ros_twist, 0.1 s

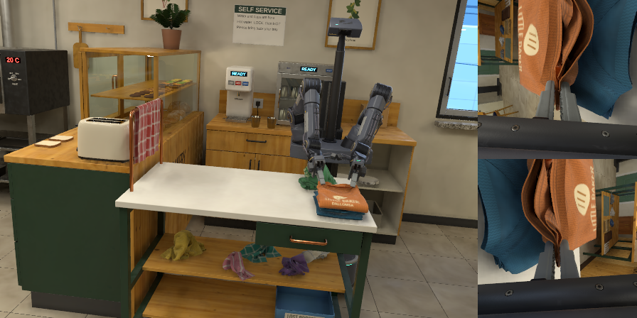R 686 -84 867, 79 23 -57, 59 2 81, 6. L 681 49 866, 80 -19 -58, -59 -1 -81, 7. Base. Camera 2508 -268 1452, -96 -10 -27, -12 99 6

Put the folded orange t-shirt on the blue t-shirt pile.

right_twist: {linear: {x: -0.047, y: -0.001, z: -0.010}, angular: {x: 0.00, y: 0.00, z: 0.00}}
right_gripper: {position: 0.000}
left_twist: {linear: {x: -0.047, y: 0.001, z: -0.007}, angular: {x: 0.00, y: 0.00, z: 0.00}}
left_gripper: {position: 0.001}
cmd_vel: {linear: {x: 0.000, y: 0.000}, angular: {z: 0.00}}
